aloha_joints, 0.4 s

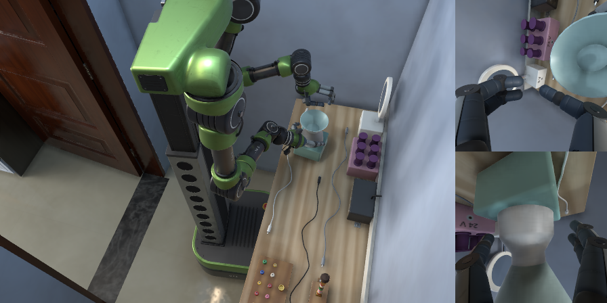R joints -72 -8 83 -67 -61 -23, 336 176 933, 47 64 -60, -81 59 0, 123, tips 0 -71 146, 12 69 147, -12 69 147. L joints 5 -27 135 2 -100 -13, 398 223 1088, 74 -11 -67, -66 9 -74, 23, tips 0 20 129, 12 -19 131, -12 -19 131. Torso joints 828. Base. Camera 282 -830 2318, -17 53 -83, 98 16 -10
[0.092, -0.473, 2.363, 0.035, -1.754, -0.221, 0.18, 0.000, 0.020, 0.129, 0.012, -0.019, 0.131, -0.012, -0.019, 0.131, -1.265, -0.134, 1.441, -1.163, -1.070, -0.400, 0.98, 0.000, -0.071, 0.146, 0.012, 0.069, 0.147, -0.012, 0.069, 0.147, 0.828, 0.000, 0.000, 0.000]

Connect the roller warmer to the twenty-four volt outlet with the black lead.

[-0.064, -0.535, 2.438, 0.006, -1.755, -0.073, 0.18, 0.000, 0.020, 0.130, 0.012, -0.020, 0.131, -0.012, -0.020, 0.131, -1.327, -0.329, 1.779, -1.019, -1.372, -0.484, 0.97, 0.000, -0.070, 0.146, 0.012, 0.069, 0.147, -0.012, 0.069, 0.147, 0.828, 0.000, 0.000, 0.000]
